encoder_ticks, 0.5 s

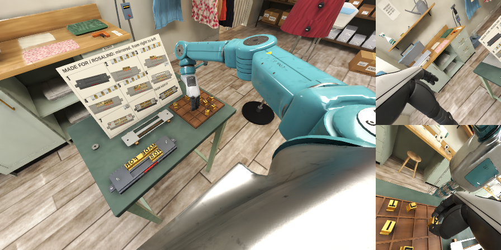R joints 89 40 -101 51 118 -103 -141, 476 -355 63, 1 0 -100, -88 48 -1, 13, tips 15 31 124, 24 59 125, 7 60 125. L joints 104 56 -51 94 75 -105 30, 504 352 420, 0 0 -100, -100 0 0, 96, tips 15 12 123, 21 -106 124, 4 -106 125. Torso joints 331. Base. Head -38 52. Camera 119 -46 519, 49 -38 -79, -61 -79 0
3056,2504,904,2630,3392,875,443,13,15,31,124,24,59,125,7,60,125,3233,2689,1472,3116,2900,853,2390,96,15,12,123,21,-106,124,4,-106,125,331,0,0,2048,1618,2639

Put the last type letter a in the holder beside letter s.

3084,2497,891,2914,3378,961,586,0,16,41,121,23,54,124,6,55,123,3232,2689,1472,3116,2900,853,2390,96,15,12,123,21,-106,124,4,-106,125,331,0,0,2048,1619,2638
